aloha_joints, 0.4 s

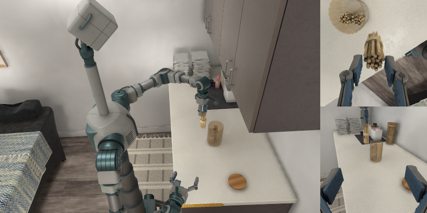R joints 0 27 28 125 -71 80 -50, 380 -249 312, 40 91 -7, 91 -40 8, 96. L joints 92 41 -78 92 -90 102 8, 525 214 304, 4 0 -100, -68 -73 -3, 37. Torso joints 537. Base. Camera 316 -912 1299, -4 77 -64, 100 -1 -7
[1.612, 0.720, -1.358, 1.613, -1.564, 1.782, 0.148, 0.39, -0.008, 0.474, 0.496, 2.186, -1.242, 1.402, -0.866, 1.00, 0.537, 0.000, 0.000, 0.000]

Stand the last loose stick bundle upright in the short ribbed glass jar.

[1.627, 0.616, -1.382, 1.355, -1.685, 1.682, -0.106, 0.25, -0.010, 0.477, 0.497, 2.189, -1.239, 1.398, -0.865, 1.00, 0.536, 0.000, 0.000, 0.000]
